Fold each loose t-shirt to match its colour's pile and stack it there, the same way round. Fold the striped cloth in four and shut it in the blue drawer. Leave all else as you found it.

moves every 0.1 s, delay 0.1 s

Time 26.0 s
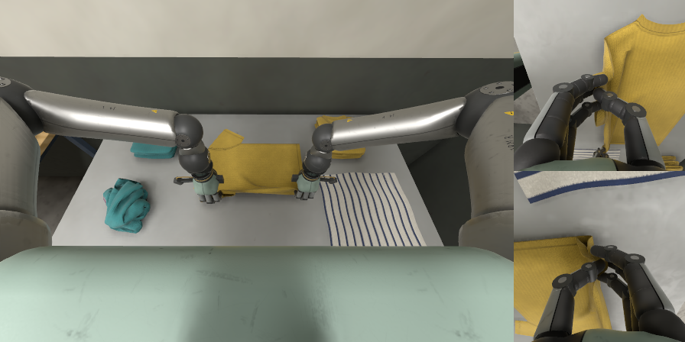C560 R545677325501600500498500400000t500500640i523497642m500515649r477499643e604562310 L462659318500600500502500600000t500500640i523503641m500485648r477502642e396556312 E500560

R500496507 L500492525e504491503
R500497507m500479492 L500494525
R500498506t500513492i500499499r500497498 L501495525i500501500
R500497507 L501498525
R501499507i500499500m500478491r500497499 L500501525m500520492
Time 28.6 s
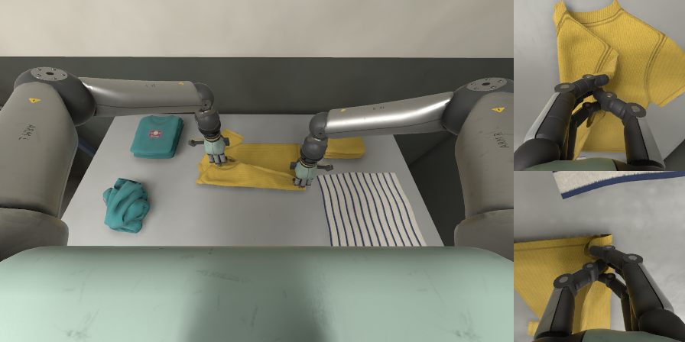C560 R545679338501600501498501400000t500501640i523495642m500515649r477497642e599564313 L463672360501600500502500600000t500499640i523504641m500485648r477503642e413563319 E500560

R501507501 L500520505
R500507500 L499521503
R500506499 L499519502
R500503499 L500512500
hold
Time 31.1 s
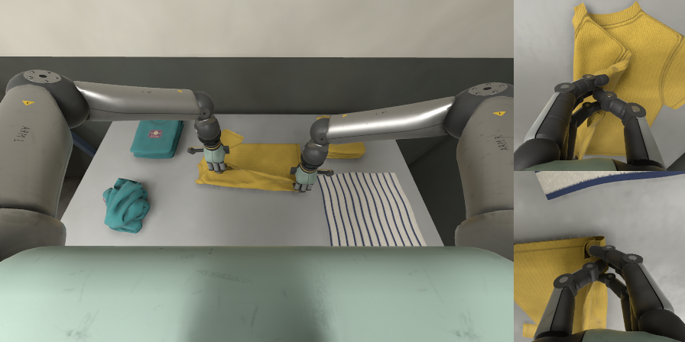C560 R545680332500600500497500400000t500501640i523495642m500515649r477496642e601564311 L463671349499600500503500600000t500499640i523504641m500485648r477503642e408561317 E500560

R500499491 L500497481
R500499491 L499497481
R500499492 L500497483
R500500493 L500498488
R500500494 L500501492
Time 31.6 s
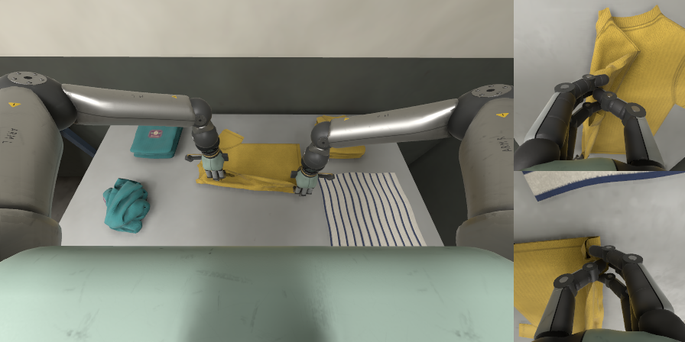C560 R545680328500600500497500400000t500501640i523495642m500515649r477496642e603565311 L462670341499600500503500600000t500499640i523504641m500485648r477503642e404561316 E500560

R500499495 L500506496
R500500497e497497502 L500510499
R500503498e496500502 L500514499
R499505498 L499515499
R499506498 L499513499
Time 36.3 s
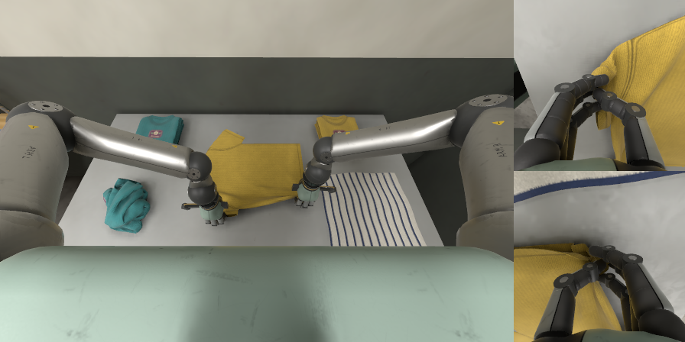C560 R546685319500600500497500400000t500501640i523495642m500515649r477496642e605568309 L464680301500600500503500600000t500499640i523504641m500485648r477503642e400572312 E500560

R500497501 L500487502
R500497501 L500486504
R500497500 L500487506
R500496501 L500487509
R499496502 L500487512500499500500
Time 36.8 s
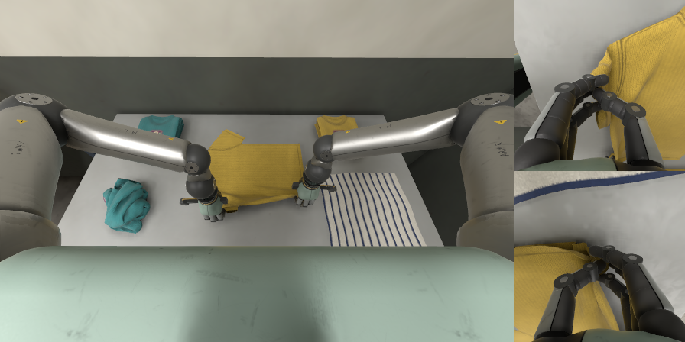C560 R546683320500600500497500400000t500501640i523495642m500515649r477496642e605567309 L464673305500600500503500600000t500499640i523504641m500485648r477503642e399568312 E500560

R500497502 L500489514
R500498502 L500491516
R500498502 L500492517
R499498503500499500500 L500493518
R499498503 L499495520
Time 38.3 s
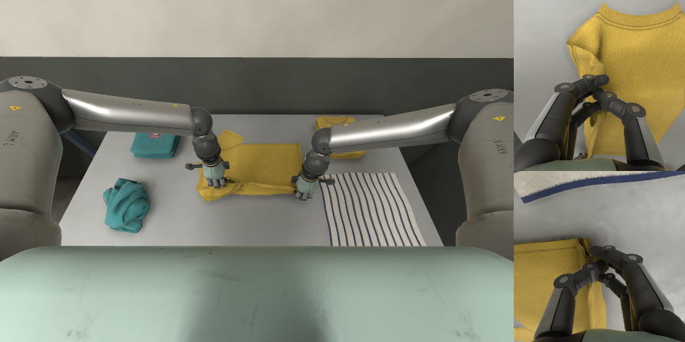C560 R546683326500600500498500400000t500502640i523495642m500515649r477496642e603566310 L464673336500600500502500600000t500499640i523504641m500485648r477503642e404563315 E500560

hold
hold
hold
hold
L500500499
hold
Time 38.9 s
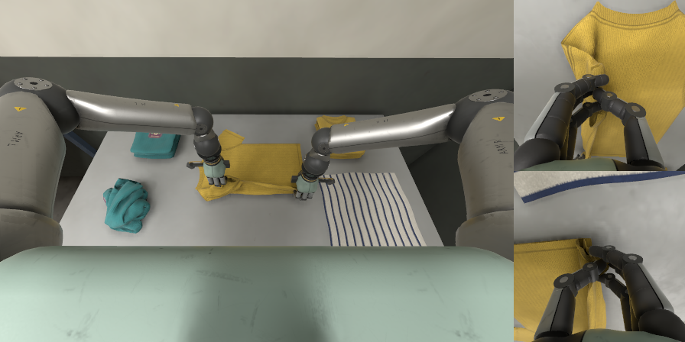C560 R546683326500600500498500400000t500502640i523495642m500515649r477496642e603566310 L464673337500600500502500600000t500499640i523504641m500485648r477503642e404564316 E500560

hold
hold
R500500500 L501501502
L502504507
R499501501 L502505510500501499500
R499502502500501500500 L502506511
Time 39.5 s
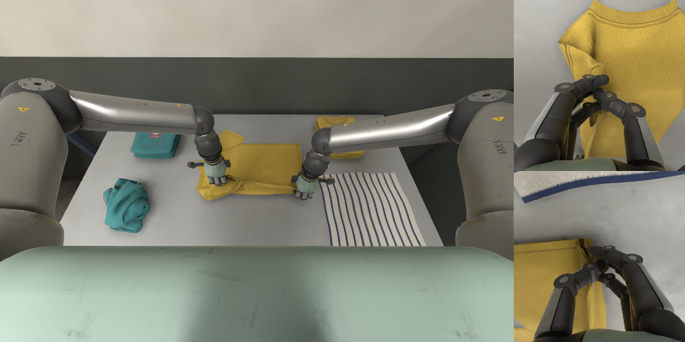C560 R546683326500600500498500400000t500502640i523495642m500515649r477496642e603567310 L465675339500600500502500600000t500499640i523504641m500485648r477503642e406565316 E500560

L503508510
R500501501 L503509509
R500502501i500499500 L503510509
R500502501 L503510508
R500501501 L503509506
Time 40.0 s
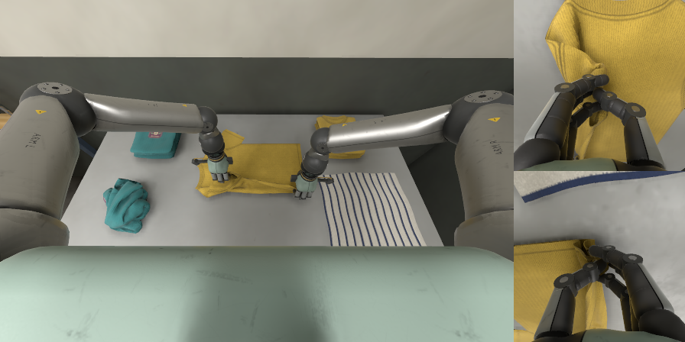C560 R545685327500600500497500400000t500502640i523495642m500515649r477495642e602567311 L466680345501600500503500600000t500499640i523504641m500485648r477503642e410568317 E500560

R500501500t500513492 L502507504
L501504501
L500501499
Rr500498499
R500499500
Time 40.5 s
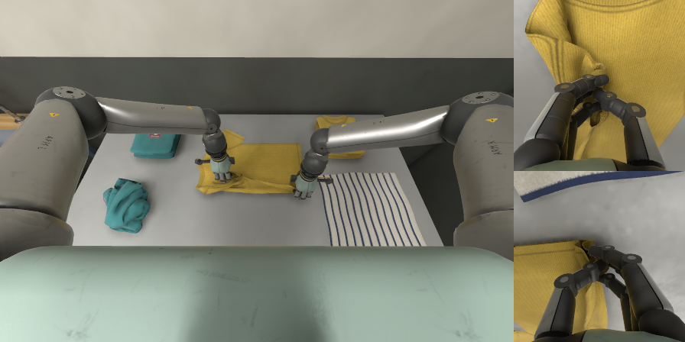C560 R545685328500600500497500400000t500502640i523494642m500516649r477495642e602568311 L467683347501600500503500600000t500499640i523504641m500485648r477504641e412570318 E500560

hold
hold
hold
L499498499
hold
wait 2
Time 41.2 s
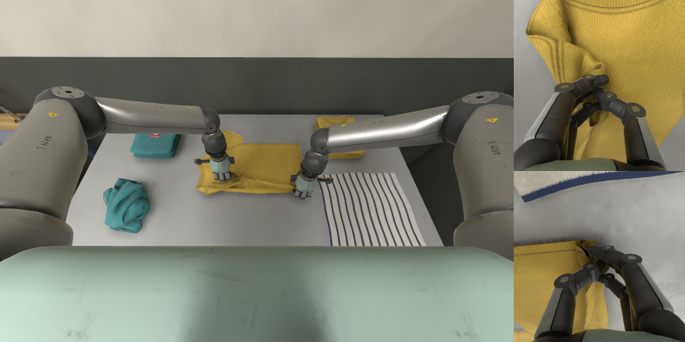C560 R546685328500600500497500400000t500502640i523494642m500516649r477495642e602568311 L467682347501600500503500600000t500499640i523504641m500485648r477504641e412569318 E500560

R500499500t500511493i500501500m500478491r500501500 L500500500t500489494i500499501m500519493r500500501
R500499501t500503499i500506502m500483494r500505502 L501501501t500497499i500495503m500514495r500495503
R500499502t500490503i500514504m500492496r500513504 L500501502t500510503i500486504m500505497r500487504
R500499502t500489504i500512504m500492497r500511504 L500500503500500501500t500510504i500489504m500507498r500489504
R500499503t500485504i500511503m500494496r500511503 L500500503t500515505i500490503m500503498r500490503
R500499503t500489504i500505502m500494497r500505502 L500500503i500496501m500503498r500496501
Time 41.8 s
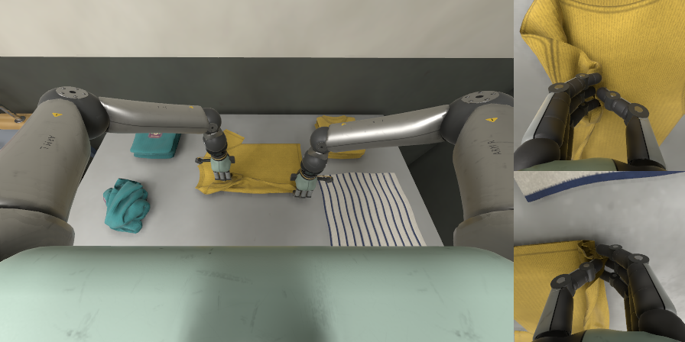C560 R546685329500600500497500400001t500492644i523507646m500511647r477507646e602568311 L467683348500600500503500600002t500509644i523492646m500489647r477492646e413570318 E500560

R500499503t500488503i500506501m500500498r500506501 L499500503t500509501i500494500m500498499r500494500
R500499504500500499500t500495501i500503500m500502500r500503500 L500499504t500501500i500498500m500499500r500498500
R500498505t500496500i500505500m500506501r500506500 L500499505t500502499i500495500m500496500r500496500
R500498506t500501499i500502500m500503501r500502500e494496504 L500499506i500498500r500498500
R500499506t500498499i500505500m500505500r500505500 L499499506t500504500i500495500m500494500r500495500
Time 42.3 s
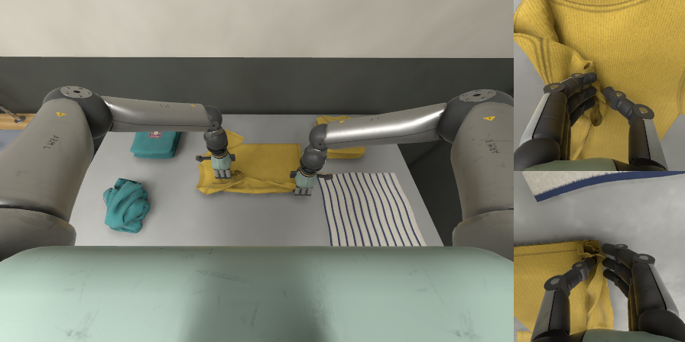C560 R546685332501600500497500400012t500483646i523513646m500513646r477513646e600567312 L467683351500600500503500600011t500516645i523486646m500487646r477486646e415570319 E500560

R499499507t500500499i500502500m500502500r500502500 L499499507t500502500i500498500m500498500r500498500
R499499508t500496500i500505500m500505500r500505500 L499499509t500504500i500495500m500496500r500495500
R500499509t500498500i500502500m500502500r500502500 L499499509t500502500i500498500m500498500r500498500
R500499510t500495500i500504500m500505500r500504500 L499500509t500505500i500495500m500495500r500495500
R500499509t500498500i500501500m500502500r500501500 L498500508t500502500i500498500m500498500r500498500
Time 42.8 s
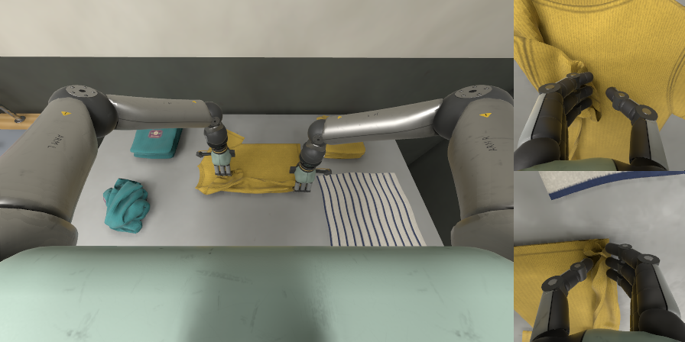C560 R546684337501600500497500400019t500481645i523518647m500518646r477518646e598566313 L467683356500600500503500600021t500520645i523482646m500481646r477481647e417570319 E500560

R500498509t500495500i500504500m500505500r500504500 L498499507t500505500i500495500m500496500r500496500
R500498509t500493500i500507500m500507500r500507500 L498498507t500507500i500493500m500493500r500493500
R501497509t500492500i500508500m500508500r500509500 L498497506t500508500i500492500m500492500r500492500
R502495508i500506500r500506500 L497495505i500495500
R502492508t500496500 L497492505
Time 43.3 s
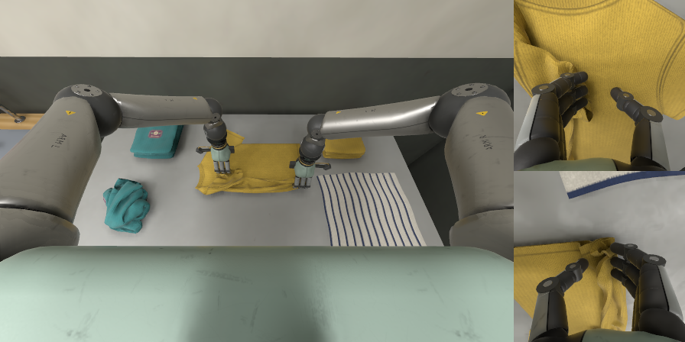C560 R546683343501600500497500400036t500472645i523526647m500526646r477527647e597565314 L466682360500600500503500600037t500528645i523473646m500473646r477473647e419569320 E500560

R502489508 L497489505r500499500
R503487508 L496487504
R503487507 L496486504
R503486508 L495485503
R504485508 L493485502m500501500r500501500
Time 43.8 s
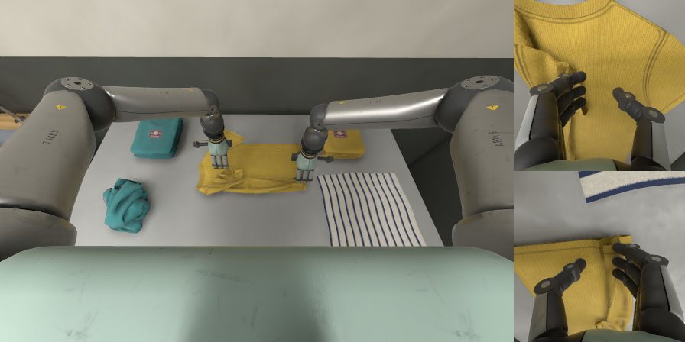C560 R548677348501600500497500400039t500470645i523528647m500527646r477528647e597562314 L464676363500600500503500600040t500530645i523472646m500472646r477472647e417565320 E500560

R505486508t500501500 L492486502t500499500
R506486508 L491486503i500501500
R509485508i500499500r500499500 L488486502e495490500
R512484507t500501500m500499500 L484485502t500499500r500501500e493487499
R514483507 L482485502t500497499i500501500m500501500r500502500e490491497
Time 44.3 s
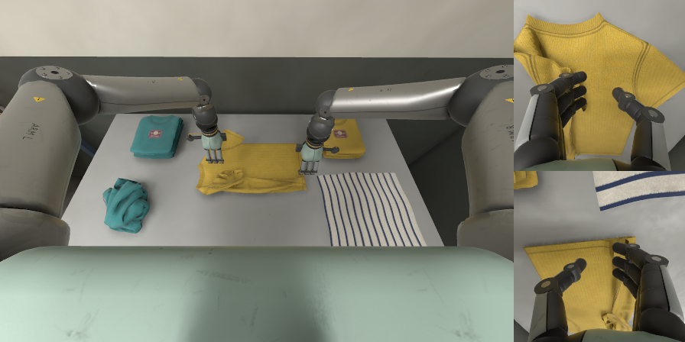C560 R552669352501600500497500400039t500471645i523527647m500527646r477527647e600557313 L458668365500600500503500600038t500529645i523473646m500473646r477473647e412559319 E500560

R514483507t500501500i500499500r500499500 L481485502t500499500r500501500e489493496
R515483506t500503499i500499500r500499500 L479485501t500497500i500501500r500501500e488492495
R516483506t500501500 L479485502t500500501e490490497
R510489503 L487490500e495493498
Lt500501500e501499501
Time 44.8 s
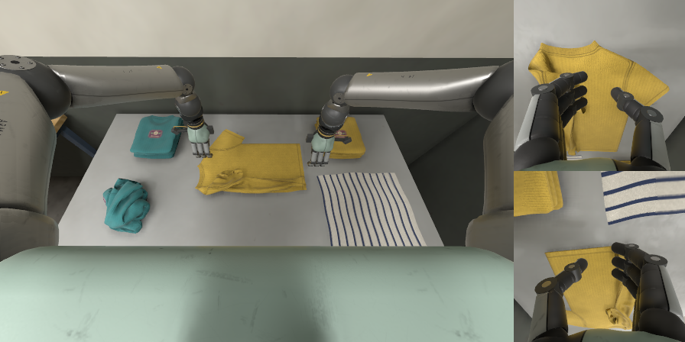C560 R560661356501600500497500400036t500473645i523526647m500527646r477526646e605552310 L448661367500600500503500600036t500527645i523474646m500473646r477474647e405555316 E500560

L500499499
R500500499
B501500500
R500499499 B507500499
B517500498
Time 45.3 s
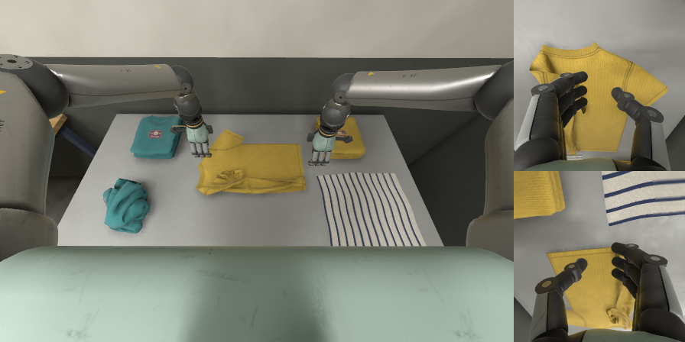C560 R560661357501600500497500400037t500472645i523526647m500527646r477526646e605552311 L448661367500600500503500600037t500528645i523474646m500473646r477474647e405555317 E500560

B528500498
B536500497
B540499496
B539499496
L500497497 B533500497
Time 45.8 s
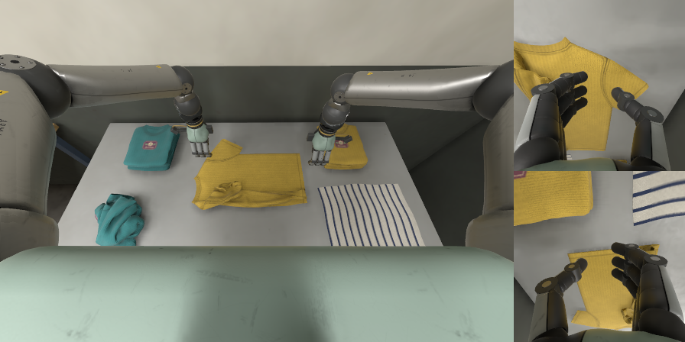C561 R560662356501600499497499400037t500472645i523526647m500527646r477526646e604552309 L448662366500600499503501600037t500528645i523474646m500473646r477474647e406555315 E500560

B523500498
B511500499
hold
hold
hold
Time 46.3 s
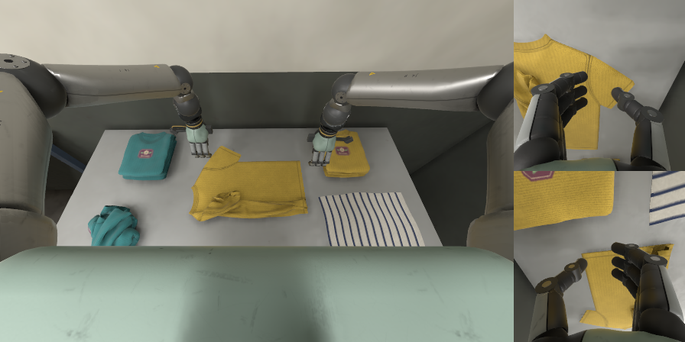C560 R560661356501600500497500400037t500472645i523526647m500527646r477526646e605551310 L448661366500600500503500600037t500528645i523474646m500473646r477474647e405554316 E500560

hold
hold
hold
hold
hold
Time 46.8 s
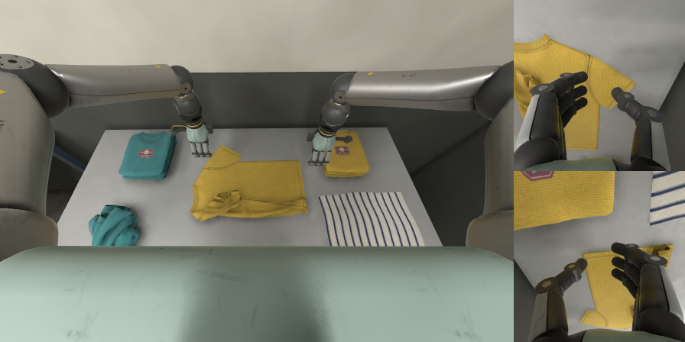C560 R560661356501600500497500400037t500472645i523526647m500527646r477526646e604552310 L448662366500600500503500600037t500528645i523474646m500473646r477474647e405555316 E500560

R494502501i500499500m500499500r500499500 L503502503t500499500m500501500
R488506504t500501500i500498500 L507506510i500501500r500501500
R484509506t500502499i500499500 L510509514t500498499m500500501
R483510508500499500500t500506499i500498500m500498500r500498500 L510511516500499500500t500495499i500502500m500502500r500503500
R483512507t500502500 L511513515t500498500m500502500r500501500
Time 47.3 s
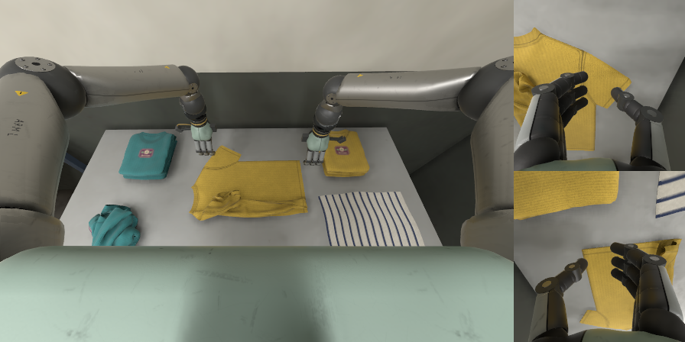C560 R554665359501600500498500400034t500474644i523525647m500525646r477525646e598555314 L452665372500600499502501600034t500526644i523475646m500474647r477476646e413558319 E500560

R484515505t500502500m500499500 L511514514t500498500r500501500
R486516504t500505498i500496499m500497499r500497499 L510515512501499500500t500500501r500501500
R487517504501499501500t500501500i500498500m500498500r500498500 L509516512t500499500
R489518504t500501500i500499500m500500501r500499500 L508518510t500496499i500502500m500502500r500503500
R492519502t500503500i500498500m500499500r500498500 L508518508t500499500r500501500
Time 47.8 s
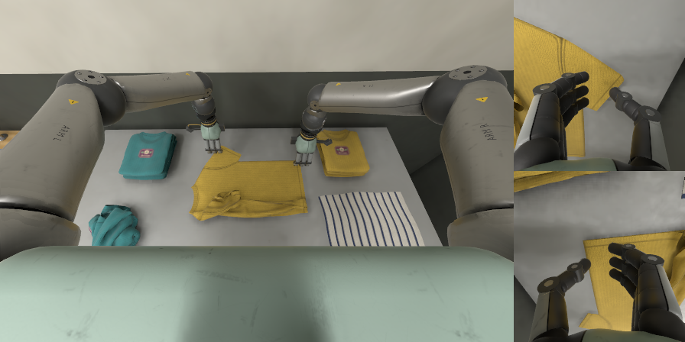C560 R546675362500600500499500400028t500477644i523522646m500523646r477522646e590562317 L457675380500600500501500600030t500524645i523476646m500476646r477478646e427566322 E500560

R494518501t500499501i500500501m500499500r500500501 L506518506t500497500i500501500r500501500
R496518501 L504518504t500501500i500501500m500501500
R497516500i500501500 L503516503t500501500
R497514500 L503514501
R498507499 L501507499
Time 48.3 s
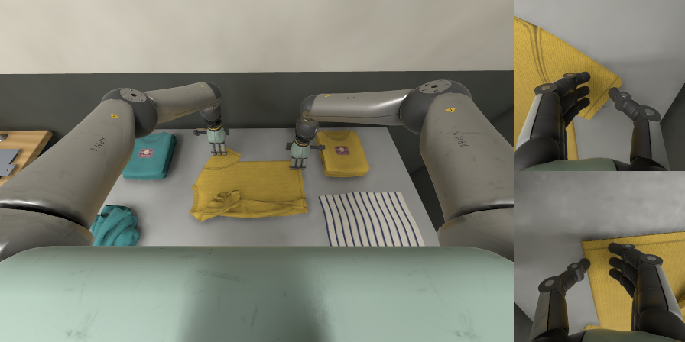C560 R544684363500600500499500400028t500477645i523522647m500522646r477522647e584568318 L460685383500600500501500600028t500523645i523478646m500478646r477478646e437575321 E500560

L500501498
hold
R500499499
hold
hold
L499499497
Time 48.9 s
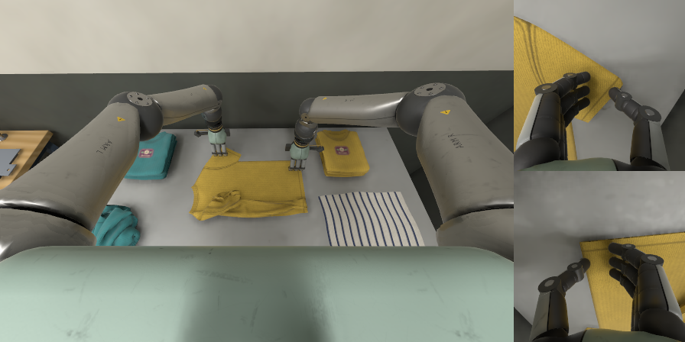C560 R544685363500600500499500400028t500477645i523522647m500522646r477522647e584569318 L460685383500600500501500600028t500523645i523478646m500478646r477478646e438575321 E500560

hold
hold
hold
L500499497
R500501499 L500501497
R500502499 L500502497
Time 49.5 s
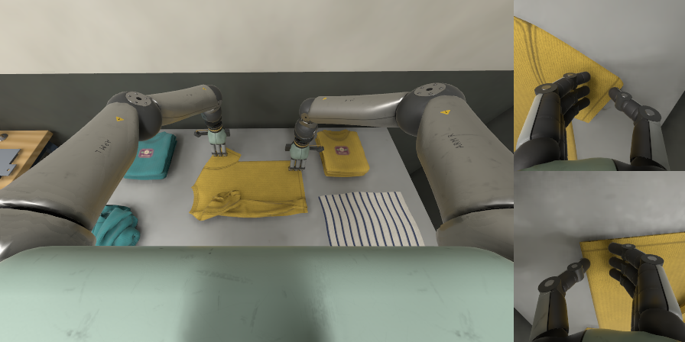C560 R544686363500600500499500400028t500477645i523522647m500522646r477522647e584569318 L460686383500600500501500600028t500523645i523478646m500478646r477478646e437575321 E500560

R500502499 L500502498
R500502499 L499502498
R500503498 L499502497
R500503498 L499502497
R500502499 L499502498
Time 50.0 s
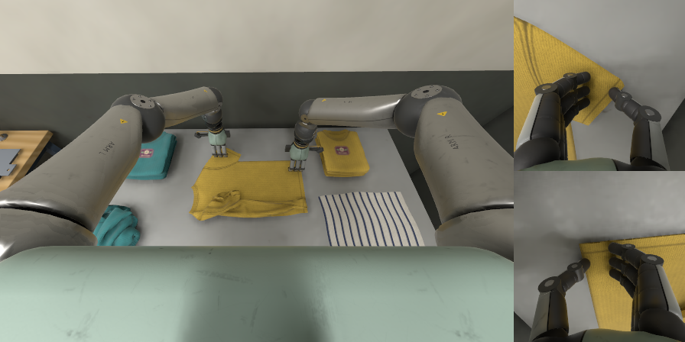C560 R544687364500600500499500400028t500477645i523522646m500522646r477522647e584570318 L460687383500600500501500600028t500523645i523478646m500478646r477479646e439577321 E500560

R500503499 Lr500499500
Rm500500501r500500499 L499502498t500500501i500499501
R500502499
Lm500500501r500499501
Ri500501501r500500501
R500503499
Lt500501500
hold
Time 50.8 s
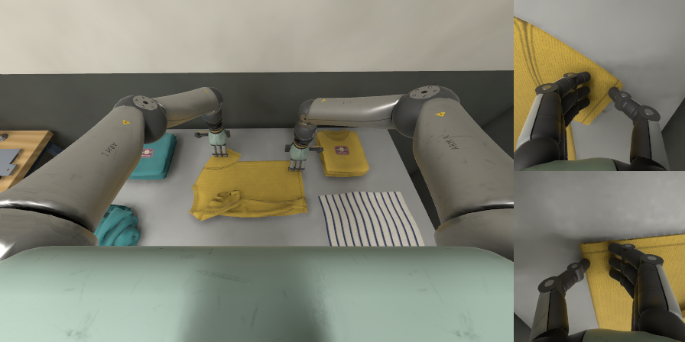C560 R544687364500600500499500400027t500477645i523521646m500522647r477522646e583570319 L460687384500600500501500600027t500523645i523478647m500478647r477478647e439577322 E500560

hold
Rt500501500i500500501 Lt500498500i500501500m500501500r500501500
R500502497t500505499i500498500m500498500r500498500 L499502496t500495498i500502499m500503499r500502499
Rt500511497i500495499m500494499r500494499 L499502495t500489497i500505499m500506499r500505499
R500502497t500517493i500491497m500491497r500491497 L499502496t500484494i500508498m500508498r500508498
R500502496t500521491i500488496m500488496r500488496 L499501496t500480492i500511497m500511497r500511497
R500502496i500490497 L499501496t500484493i500510497m500510497r500510497
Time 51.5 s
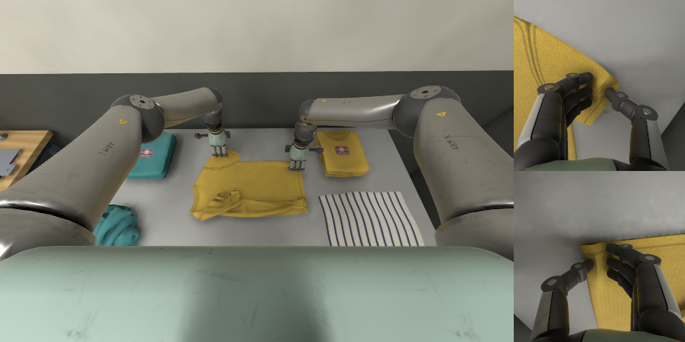C560 R544687363500600500499500400008t500489641i523514645m500515645r477515645e584570318 L460687382500600500501500600009t500511641i523485645m500485645r477485645e438576321 E500560

R500500497t500511495i500493498m500492498r500493498 L500500496t500488495i500508498m500509498r500508498
R500500496t500507498i500495500m500493499r500495500 L500500496t500493497i500505499r500505499
R500501496t500508497i500496500m500491498r500496500 L499501495t500492497i500505500m500509498r500504500
R500502496t500509497i500496500m500490498r500496500 L499501495t500492497r500503500
R500502496m500489497r500496499 L500502495t500490496i500503499m500510497r500503499
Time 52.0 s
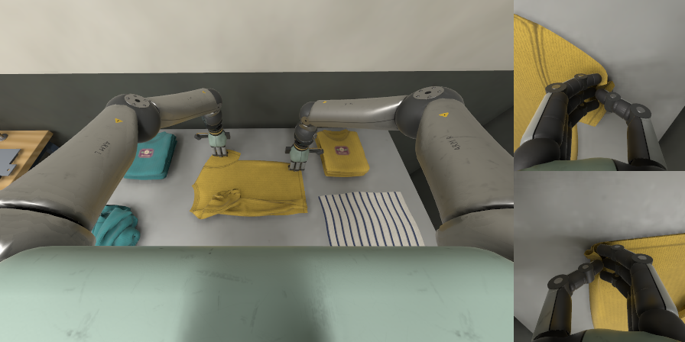C560 R544688362500600501499501400000t500497639i523505643m500512645r477505643e585570318 L460688381500600500501500600000t500503639i523495643m500488645r477495643e435576321 E500560

R500502495t500510495i500497499 L500502495t500490495i500503499m500511497r500503499
R500503496t500511495i500497499m500488496r500497499 Lt500489495i500503499m500512497r500503500
L499503496r500502500
Rm500487496 Li500502500m500513496r500502500
R500503497t500511494i500498500r500498500 L499503497t500488494i500502500r500502500
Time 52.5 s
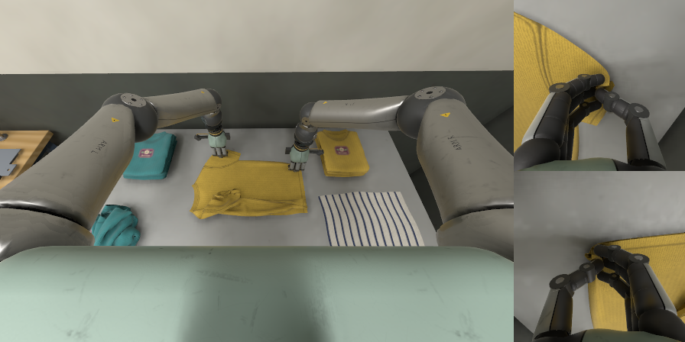C560 R544687361500600501499501400000t500498640i523501642m500512645r477501642e585570318 L460687381500600500501500600000t500502640i523499642m500488646r477499642e434576321 E500560

R500502497m500486496 Lm500514496
Rt500512494i500498500r500498500 Li500502499r500502499
R500503498 Lt500488493m500515495r500502499
Ri500498499m500485495r500498500 L499503497t500488493i500502499
Rt500511494i500498499 Li500502500r500502500
Ri500498499r500498499 Lm500513495
